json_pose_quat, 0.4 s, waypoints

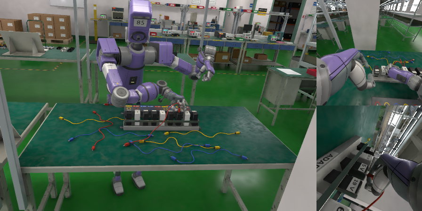R 491 118 119, 86 -38 -33, 39 92 -3, 1, tips 18 35 106, 18 57 108, 6 45 63, -10 43 55. L 406 302 266, -3 -53 -85, -100 1 3, 11, tips 18 -28 107, 18 -66 108, 6 -43 74, -10 -40 66. Base. Camera 1518 -576 692, -81 43 -40, 44 89 7
{"right": {"position": [0.491, 0.118, 0.119], "rotation": [0.565, 0.157, 0.800, -0.127], "gripper": 0.001, "thumb": [0.018, 0.035, 0.106], "index": [0.018, 0.057, 0.108], "middle": [0.006, 0.045, 0.063], "ring": [-0.010, 0.043, 0.055]}, "left": {"position": [0.406, 0.302, 0.266], "rotation": [0.206, 0.679, -0.680, 0.185], "gripper": 0.011, "thumb": [0.018, -0.028, 0.107], "index": [0.018, -0.066, 0.108], "middle": [0.006, -0.043, 0.074], "ring": [-0.010, -0.040, 0.066]}, "base": [0.000, 0.000, 0.000]}

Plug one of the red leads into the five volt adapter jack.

{"right": {"position": [0.490, 0.115, 0.108], "rotation": [0.562, 0.153, 0.802, -0.132], "gripper": 0.000, "thumb": [0.020, 0.052, 0.095], "index": [0.023, 0.039, 0.096]}, "left": {"position": [0.407, 0.302, 0.266], "middle": [0.006, -0.043, 0.075], "ring": [-0.010, -0.040, 0.065]}}
